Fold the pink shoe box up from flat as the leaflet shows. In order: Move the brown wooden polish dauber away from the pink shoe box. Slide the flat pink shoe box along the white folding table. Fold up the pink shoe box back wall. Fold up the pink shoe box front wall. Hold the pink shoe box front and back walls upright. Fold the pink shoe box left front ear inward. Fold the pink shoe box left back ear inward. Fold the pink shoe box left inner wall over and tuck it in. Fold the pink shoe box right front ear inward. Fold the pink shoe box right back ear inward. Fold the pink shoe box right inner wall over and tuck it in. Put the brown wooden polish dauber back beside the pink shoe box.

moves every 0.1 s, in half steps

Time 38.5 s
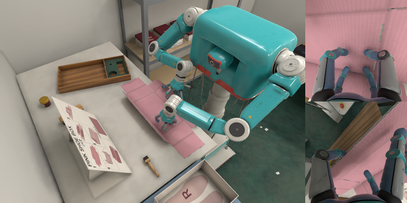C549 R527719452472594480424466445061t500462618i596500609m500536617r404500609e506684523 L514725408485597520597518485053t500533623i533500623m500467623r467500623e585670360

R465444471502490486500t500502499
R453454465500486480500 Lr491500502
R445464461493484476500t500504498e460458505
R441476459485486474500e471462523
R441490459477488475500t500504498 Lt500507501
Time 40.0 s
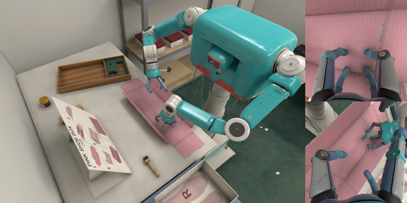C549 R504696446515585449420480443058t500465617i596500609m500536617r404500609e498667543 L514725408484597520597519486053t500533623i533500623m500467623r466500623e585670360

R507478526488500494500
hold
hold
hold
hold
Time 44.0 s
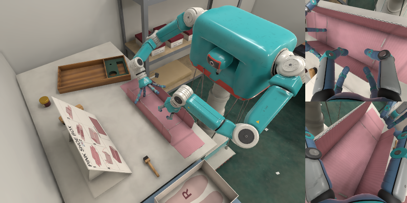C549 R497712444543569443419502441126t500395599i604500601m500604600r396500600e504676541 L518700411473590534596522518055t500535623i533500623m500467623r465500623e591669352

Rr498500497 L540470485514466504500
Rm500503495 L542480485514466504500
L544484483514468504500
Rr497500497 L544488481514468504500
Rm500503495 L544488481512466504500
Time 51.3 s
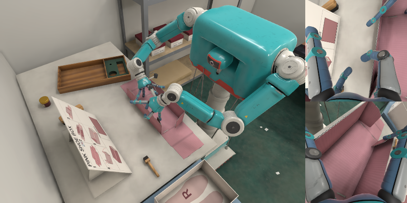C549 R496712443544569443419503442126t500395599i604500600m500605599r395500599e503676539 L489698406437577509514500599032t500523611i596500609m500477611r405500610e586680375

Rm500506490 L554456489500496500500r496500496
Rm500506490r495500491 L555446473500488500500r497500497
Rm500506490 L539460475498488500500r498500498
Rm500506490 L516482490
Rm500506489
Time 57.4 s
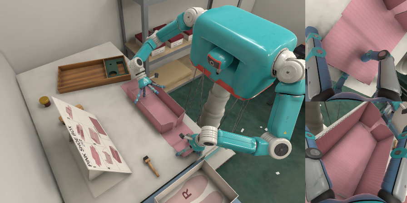C549 R497712444544569442419503442126t500396600i604500600m500605599r395500599e503676540 L547728373484595528451468581031t500523611i596500609m500478611r405500610e629688352

Rt500497496m500505491 L483456526496500498500m500498501
Rm500505491 L483446528496500498500m500499501
Rm500505491 L477444535496500498500
Rm500505491 L469444543496500498500m500501500
Rm500505491 L465446547496500496500
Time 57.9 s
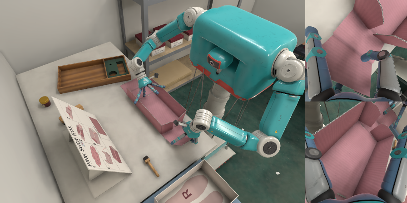C549 R497712444544569442419502442126t500395599i604500600m500605599r395500599e503676540 L541713382486596524450472582033t500523611i596500609m500476612r405500610e617686353

Rm500505491 L463450551m500502499
Rm500505491r496500493 L461458553
Rm500505491r496500493 L461462555502500502500
Rm500505491r496500492 L459466557504500502500m500502499
Rm500505491r496500494 L457474561504500502500m500504499e449486529
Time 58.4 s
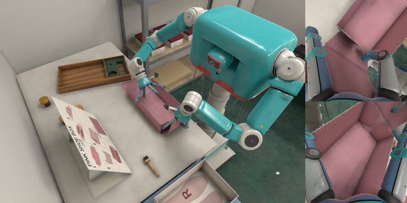C549 R497712444544569442419502442126t500395599i604500600m500605599r395500599e503676540 L530702398486596525450471582034t500523611i596500609m500476611r405500610e600683360

Rm500505491 L453482563504500504500e451486531
Rm500505491 L450488567506500504500m500504499r498500498
Rm500505491 L454486565
Rm500505491 L471462541498502500500
Rm500505491 L489434522494502500500m500510498r498500497
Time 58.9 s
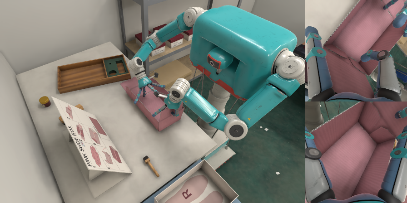C549 R497711444544569442419503442126t500395599i604500600m500605599r395500599e503676540 L519696412486596525450471582040t500523611i596500609m500469614r405500610e587678369

Rm500505491r497500495 L496418510492502496500m500512496
Rm500505491r499500498 L498420504492502494500m500515495e458450493
Rm500505491r499500499 L500452498m500508496e476464487
Rm500505491 Lm500500499r498500498
Rm500504491 Lm500496501
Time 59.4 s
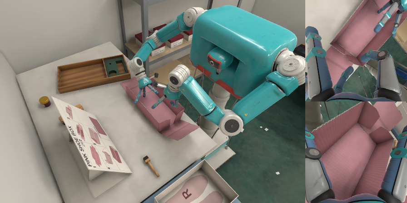C549 R497712444544569442419503442126t500395599i604500600m500605599r396500600e503676540 L519683412488597521450476583027t500522611i596500609m500482609r406500611e579669369

Rm500504491 Lm500495502r498500498
Rm500504491r498500497 Lr498500498
Rm500504491 Lr498500498
Rm500504491 Lr498500498
Rm500504491r497500496 Lt500501501m500499501r498500498
Rm500504491 Lt500509508i495500504m500490508r502500502
Rm500504491 Lt500526513i487500509m500473513r510500506
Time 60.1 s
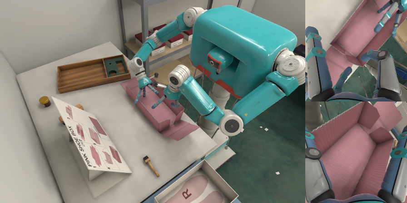C549 R497712444544569442419503442126t500395599i604500600m500605599r396500600e503676540 L519683412488597521450476583036t500525614i595500610m500475614r409500613e579669369

Rm500504491r497500495 Lt500538511i481500512m500458511r516500509
Rt500498498m500504491 Lt500537504i482500510m500461504r516500508
Rm500504491 Lt500525499m500475499
Rm500504491
Rm500504491r496500495 Lm500496499
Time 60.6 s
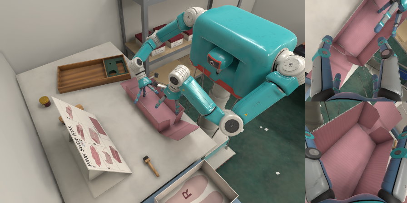C549 R497712444544569442419503442126t500395600i604500600m500605599r396500600e503676540 L519683412488597521450476583126t500571624i574500623m500429624r426500623e579669369

Rm500504492
Rm500504491 L508498494500504504500t500493499i493500500m500506499r508500500e508500486
R500502500498500502500t500498497m500504492r496500494 L521498471500516510500t500488499i487500500m500512499r513500500e525494447
Rm500504491r495500493 L533500453500528514500t500489499i488500500m500511499r512500500e540488419
R500502498498500502500m500504491 L537500445500532516500t500492500i489500500m500511500r511500500e550480411
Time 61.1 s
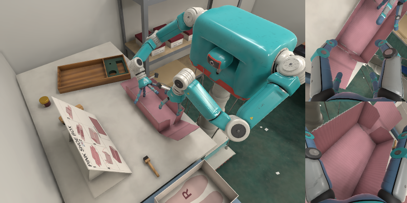C549 R497712444544569442419503442126t500395599i604500600m500605599r395500599e503676540 L523683406484596522461473588109t500561623i561500623m500439623r439500623e584668359

Rm500504491 L537500447502532516500t500493500i489500500m500512500r512500500e556482419
Rm500504491 L537500449502532516500i489500500m500512500r512500500e561492437
Rm500504491 L537500449502532516500t500495500i489500500m500512500r512500500
Rm500504491r495500493 L537500447502532516500t500494500i488500500m500512500r511500500
Rm500504492 L537502445502530516500t500492500i495500500m500505500r505500500
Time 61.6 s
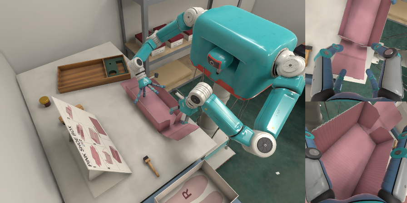C549 R497712444544569442419503442126t500395599i604500600m500605599r395500599e503676540 L533684392477593530495468595083t500552623i545500623m500455623r456500623e601666341

Rm500504492 L537506443504528518500t500491500i495500500m500505500r505500500
Rm500504492 L541512441506528520500t500491500i497500500
Rm500504492 L544524435512524520500t500499500i494500499m500506499r506500499
Rm500504492 L546538433519516522500t500490499i480500496m500519496r519500496
Rm500504492r495500492 L546550433525508521500t500498500i497500500m500502500r502500500
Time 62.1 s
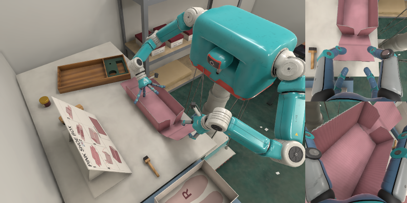C549 R497712444544569442419503442126t500395599i604500600m500605599r395500599e503676540 L544690374469584545523461589063t500542623i535500622m500466622r466500622e628670335

Rm500504492 L537564447524502519500t500498500i505500501m500495501r495500501
Rm500504492r495500492 L515586476518500514500
Rm500504492r495500492 L494592508510500508500
Rm500504492r495500492 L475584533506500506500
Rm500504492r495500492 L461564555504500504500
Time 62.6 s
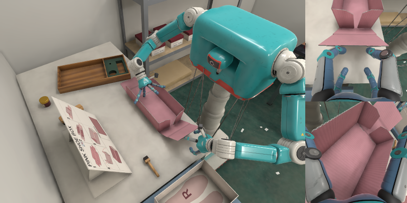C549 R497712444544569442419503442126t500395599i604500600m500605599r395500599e503676540 L546712371460571558529450582065t500539623i539500623m500461623r461500623e640681343

Rt500499498m500504492r495500492 L452534571504498502500r499500500
Rm500504492 L446502575504498502500
Rm500504492r495500491 L450478573504500504500
Rm500504492 L454466567506500506500
Rm500504492 L459460559508500506500
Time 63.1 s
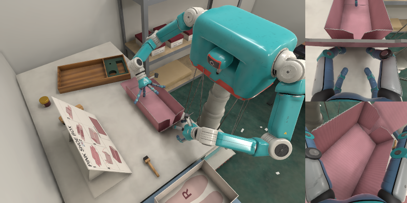C549 R497712444544569442419503442126t500395599i604500600m500605599r395500599e503676540 L532713391458567561531448579065t500539623i540500623m500461623r461500623e627687351

Rm500504492 L465462551
Rm500504492 L471468545
Rm500504492 L475476539494500496500
Rm500504492r494500491 L475488537484500488500t500501500
Rm500504492 L475498537478500483500
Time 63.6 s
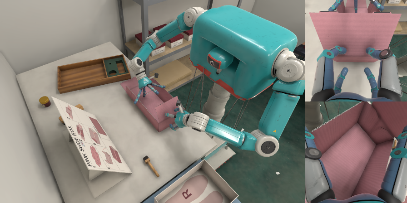C549 R497712443544569442419503442126t500395599i604500600m500605599r395500599e503676540 L524706402459570558530450581065t500539623i538500623m500461623r461500623e615686354

Rm500504492 L477512535474500481500
Rm500504492 L483524526469500479500
Rm500504492 L490532516469500477500i502500501
Rm500504492r494500490 L496536506469500477500i501500501
Rm500504492r494500490 L502546500469500475500
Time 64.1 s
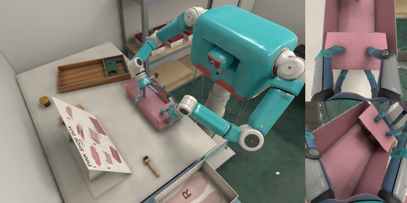C549 R497712444544569442419502442126t500395599i604500600m500605599r395500599e503676540 L520709408472588537523468592066t500541623i541500621m500461623r461500623e599679357

Rm500504492r494500490 L504560498467500471500t500499500i499500502
R496500500500500500500t500499498m500504492r494500490 L496500500502500500500t500498501i497500502m500503500r503500500
Rm500504492r496500493 L496502498506500504500t500493501i491500502m500509499r509500499
R498500498m500504492r496500494 Lt500489499i485500499m500515497r515500497
Rm500504492 L500502502t500493498i488500498m500511497r512500497
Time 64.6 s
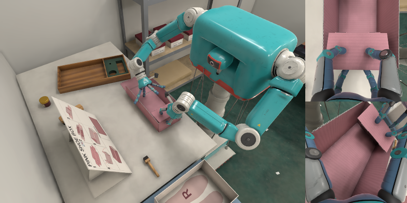C549 R497712443544569442419503442126t500395599i604500600m500605599r395500599e503676540 L519708408474591533522472593059t500537623i539500623m500465623r464500623e596678358

Rm500504492r498500497 Lt500497500i493500499m500506499r507500499
Rm500504492 L500502502500500498500t500498500
Rm500504492
R500504500500500504500m500504492 Lt500499500i495500499m500504499r505500499
R502508498500500508500m500504492 Lt500501500i497500500m500502499r503500499
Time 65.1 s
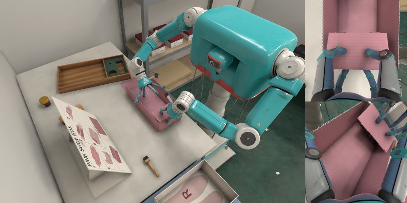C549 R497712443543569442419502442126t500395599i604500600m500605599r396500600e503676540 L519708408475591532522473594057t500535622i537500623m500465623r464500623e596678358

R502512496500500508500t500499499m500504492 Lt500502500i499500500m500501500r502500499
R500514496498500508500m500504492r498500498 Lm500501500r501500499
Rm500504492r499500498 Lt500502500i501500500m500499500r501500500
R500514496496498508500m500504492 Lr499500500
Rm500504492 Lt500502500m500499500
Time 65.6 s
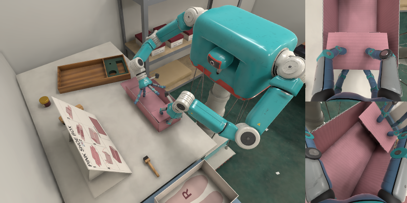C549 R497712443542572444419502441126t500395598i604500600m500605599r397500601e503675539 L520708408475591532522473594060t500538622i538500622m500464623r464500623e596678358

Rm500504493 Lt500502501i501500501
Rm500504493
Rt500507507m500497504 Li501500501m500496501r496500501
Rt500511511 Li501500501m500495501
Lr496500501
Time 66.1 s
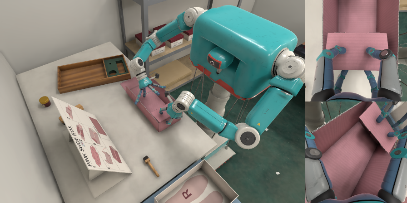C549 R497712443542572445419502441126t500396600i604500600m500604601r398500602e502675539 L520708408475591532522473594066t500540623i540500623m500460624r460500623e596678358

Rt500510511 Lm500499500r499500500
R498514496
hold
Lr501500500
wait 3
R496510496494502504500 L508494492512500504500
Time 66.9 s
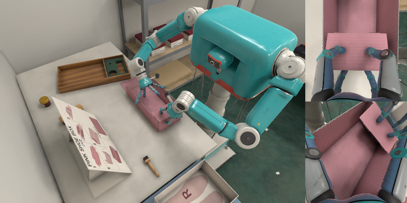C549 R498712443542572445419502441126t500396600i604500600m500604601r398500602e502675539 L520708408475591532522473594066t500540623i540500623m500460623r460500623e596678358

R496510498494502500500 L516486486522498507500
L512488488516498506500i499500500
R500510500496500504500 L504494496506500502500
R500510500
Li498500500
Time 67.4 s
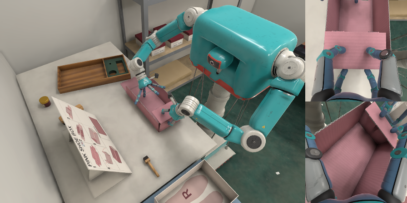C549 R497712443544571444419503441126t500397602i604500600m500604601r398500602e502675539 L522706406471586542523464590066t500540623i541500623m500460623r460500623e601680356

R500510498
hold
hold
R496508494
R492508492
R492508494
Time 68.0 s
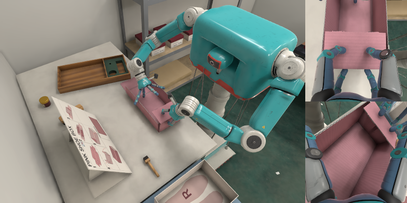C549 R496712442544571444419503441126t500398603i604500600m500603601r398500602e502675538 L522706406471586542523464590066t500540623i540500624m500460623r460500623e601680356

Rr499500499
R500508498494500506500t500508508
Rt500509508
Rm500498502 Li498500499r500500499
Rt500509508
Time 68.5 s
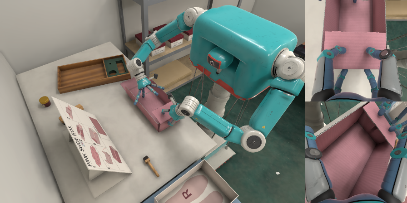C549 R496712442543571444419503441126t500400605i604500600m500602602r397500602e502675538 L522706406471586542523464590066t500540623i539500623m500460623r460500623e601680356

hold
hold
Lr500500501
R502510500 L500500500
R504510502 L498504502502500502500i500500501
R506510504 L498508504504500502500r501500500
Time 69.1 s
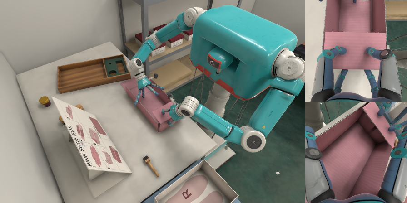C549 R496712442543570444419502441126t500401605i604500600m500601604r397500601e502675538 L521707406471586542523463590066t500540623i539500623m500460623r460500623e602681356

L498512504504500502500i501500500
L496516506500500500500
L494520506490500492500
L496518504484500488500
L498510502
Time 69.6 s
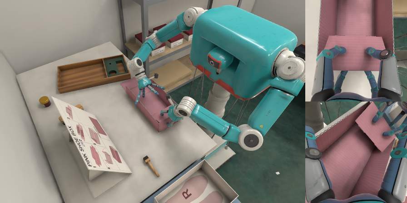C549 R496712443543571444419502441126t500401605i604500600m500601604r397500601e502675539 L521711408474589538522467592066t500540623i540500623m500460623r460500623e599681358

R502510500
hold
hold
L502516500486500490500i499500501
L502530498476500483500
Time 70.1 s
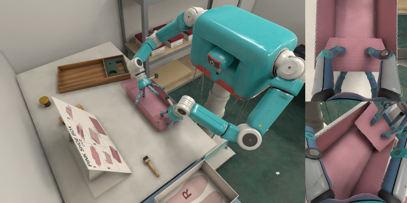C549 R497712443543571444419502441126t500401605i604500600m500601604r397500601e502675539 L521713408477591534521471593066t500540623i540500623m500460623r460500623e598680359

L500526498476500483500
L500520498480500486500
L502516498482500488500i499500500
L502518498484500486500
L500522498480500484500
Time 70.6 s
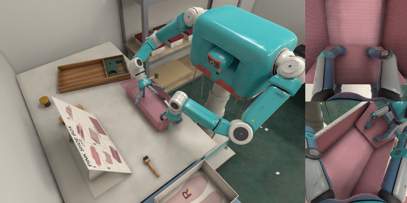C549 R496712443543571444419502441126t500401605i604500600m500601604r397500601e502675539 L522720406490598515518487598066t500540623i540500624m500460623r460500623e590677363

L502526498478500485500
L502522498482500486500
L500516500490500492500i499500499
L500508500
hold
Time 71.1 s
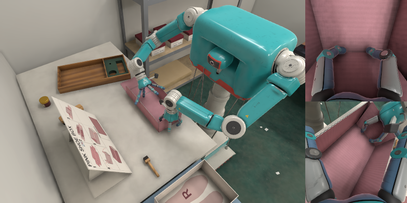C549 R496712443543571444419502441126t500401605i604500600m500601604r397500601e502675539 L522725406499600501517499599066t500540623i540500623m500460623r460500623e585675367

hold
Li498500500
Lt500491500i491500501m500509500r508500500
Lt500487503i491500502m500507503r507500503
Lt500487503m500507503r507500503
Lt500490503i494500501m500508502r507500502
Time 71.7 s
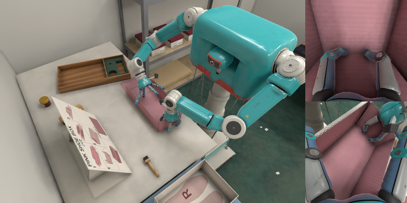C549 R496712443543571444419502441126t500401605i604500600m500601604r397500601e502675539 L522725406499600502517499599051t500530626i533500625m500466626r466500626e585675367

Lt500488502m500511500r511500500
Lt500484499i498500500m500512499r512500499
Lt500485498m500513498r512500499
Lm500513497r512500498
Lt500493498r510500498
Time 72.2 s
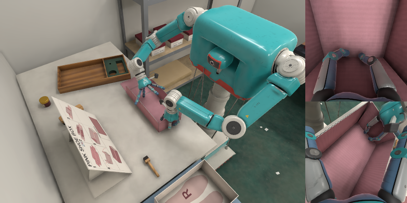C549 R496712443543571444419502441126t500401605i604500600m500601604r397500601e502675539 L522725406499600502517498599020t500516628i530500625m500483625r482500625e585675367

hold
Lm500506498r508500497
Lm500508497r510500495
Lm500510497r512500494
Lm500510496r512500493
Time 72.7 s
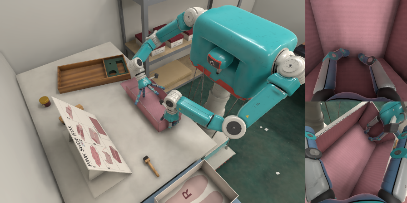C549 R497712443543571444419502441126t500401605i604500600m500601604r397500601e502675539 L522725406499600502517498599014t500516628i530500625m500488624r488500623e585675367

Lm500510496r512500493
Lt500474486i488500499m500516491r515500491
Lt500469481r515500491
Lt500475483i484500494m501513492r515500490
Lt500477484i484500493m502513492
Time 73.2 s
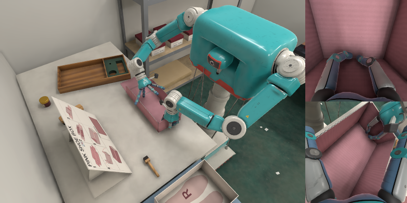C549 R496712443543571444419502441126t500401605i604500600m500601603r397500601e502675539 L522726405500600502517499599005t500510625i518500623m500491623r491500622e585675367

Lt499478485i485500493m502513492
Lt499478486i487500494m502513493r516500490
Lt499478486i486500492m503512493
Lt499479487m503512493
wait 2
Lt500501498i503500500m500495500r495500500
Lt500511499i504500500m500492500r492500500
Lt500510498i505500499
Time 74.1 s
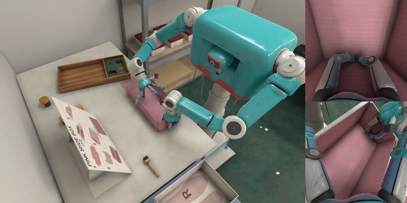C549 R496712443543571444419502441126t500401605i604500600m500601603r397500601e502675539 L522726405499600502517499599012t500513624i514500620m500488622r487500621e585675367

Lt500511498m500493499r493500499
Lt500500501i501500499m500499500r498500499
L500498498t500495502i497500500m500503500r503500500
Li493500501m500505501r505500501
Lt500496500i492500500
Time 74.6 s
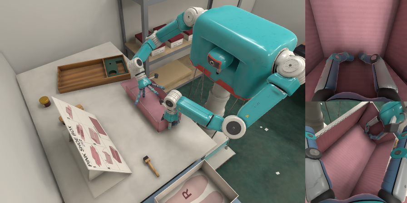C549 R496712443543571444419502441126t500401605i604500600m500601603r397500601e502675539 L522725406499600502517499599018t500517625i516500621m500485623r484500621e585675367

Lt500498500i492500500
Li492500498m500503499r504500499
Li494500497m500504498r505500498
Li497500496m500505498r506500498
L500502502i503500498m500506498
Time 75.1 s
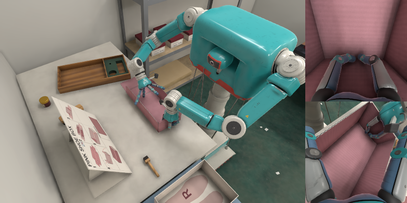C549 R496712443543571444419502441126t500401605i604500600m500601603r397500601e502675539 L522725406499600502517499599014t500515625i511500621m500488623r487500622e585675367

L500516502i506500499m500506497r506500497
L500530504i506500499r505500497e500502506
L500532502m500504498r503500497
hold
Li497500501m500499501r499500501
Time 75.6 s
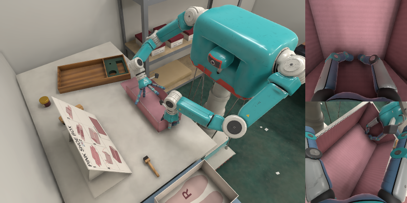C549 R497712443543571444419502441126t500401606i604500600m500601603r397500601e503675539 L522726406499600502518498598013t500514624i518500619m500488622r488500620e585674367

L500530502t500501502r499500502
Lm500499501r498500503
Lt500503503r500500502
Lt500507502i499500502m500498500r500500502
Lt500510502i500500503m500497500r500500502
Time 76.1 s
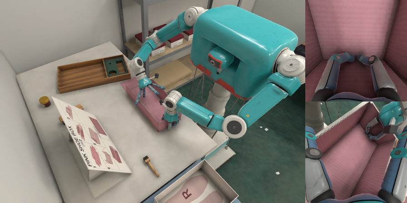C549 R497712443543571444419502441126t500401606i604500600m500601603r397500601e503675539 L522726406499600503518497598014t500513624i514500621m500485623r485500624e585674367

Lt500514501
Lt500516501i500500501r501500500
Lt500515502m500501500r502500499
Lt500508502i501500501r503500497
hold
